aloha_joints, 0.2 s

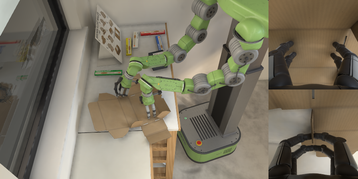R joints -13 13 31 66 146 93 73, 684 -82 61, 55 2 -84, -4 100 0, 0, tips 18 -7 130, 18 6 131, -18 5 129, -18 -5 129. L joints -17 4 49 52 49 -133 -24, 533 62 16, 1 0 -100, -1 100 0, 108, tips 19 61 146, 18 -63 146, -18 -60 146, -18 62 146. Torso joints 693. Base. Camera 788 946 1302, -13 -63 -76, -95 29 -8
[-0.288, 0.073, 0.855, 0.916, 0.861, -2.326, -0.414, 0.86, 0.019, 0.061, 0.146, 0.018, -0.063, 0.146, -0.018, -0.060, 0.146, -0.018, 0.062, 0.146, -0.232, 0.230, 0.535, 1.159, 2.554, 1.616, 1.273, 0.00, 0.018, -0.007, 0.130, 0.018, 0.006, 0.131, -0.018, 0.005, 0.129, -0.018, -0.005, 0.129, 0.693, 0.000, 0.000, 0.000]

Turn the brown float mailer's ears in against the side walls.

[-0.286, 0.074, 0.815, 0.921, 0.833, -2.282, -0.445, 0.84, 0.018, 0.060, 0.147, 0.018, -0.060, 0.147, -0.018, -0.060, 0.147, -0.018, 0.061, 0.146, -0.239, 0.168, 0.578, 1.216, 2.524, 1.681, 1.246, 0.00, 0.018, 0.007, 0.119, 0.018, -0.017, 0.112, -0.018, -0.016, 0.113, -0.018, 0.017, 0.112, 0.692, 0.000, 0.000, 0.000]
